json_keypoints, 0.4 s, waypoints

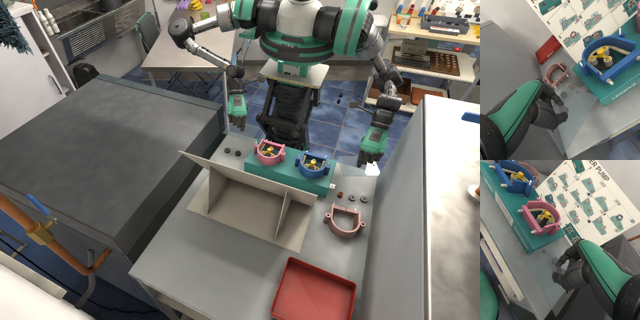R 342 -101 101, 0 0 -100, 88 47 0, 4, tips 15 33 124, 16 60 125, 6 44 66, -9 40 58, -21 40 53. L 351 377 104, 2 1 -100, -100 6 -2, 4, tips 15 -34 124, 16 -61 126, 6 -44 66, -9 -40 58, -21 -40 53. Base. Camera 1126 275 834, -61 -30 -73, -42 91 -2
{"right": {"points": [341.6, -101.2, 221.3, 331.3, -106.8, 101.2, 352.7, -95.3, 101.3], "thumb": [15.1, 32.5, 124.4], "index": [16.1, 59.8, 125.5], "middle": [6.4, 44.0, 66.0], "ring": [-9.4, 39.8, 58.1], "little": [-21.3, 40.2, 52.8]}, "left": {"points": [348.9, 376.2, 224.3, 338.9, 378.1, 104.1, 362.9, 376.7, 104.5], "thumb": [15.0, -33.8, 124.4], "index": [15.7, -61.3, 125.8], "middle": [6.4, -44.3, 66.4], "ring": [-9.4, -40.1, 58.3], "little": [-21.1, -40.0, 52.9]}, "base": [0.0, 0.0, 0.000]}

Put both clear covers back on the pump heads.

{"right": {"points": [375.1, -35.0, 274.4, 366.5, -40.2, 154.4, 384.0, -30.5, 154.4], "thumb": [16.0, 41.7, 122.0], "index": [17.3, 51.1, 122.6], "middle": [6.4, 45.0, 63.4], "ring": [-10.4, 40.8, 57.0], "little": [-21.5, 41.7, 50.8]}, "left": {"points": [377.0, 310.2, 279.4, 368.4, 313.8, 159.4, 387.9, 309.1, 159.5], "thumb": [16.0, -43.4, 121.7], "index": [17.3, -51.7, 122.5], "middle": [6.4, -44.3, 63.4], "ring": [-10.4, -41.1, 56.3], "little": [-21.1, -41.0, 50.9]}, "base": [0.1, 0.1, 0.000]}
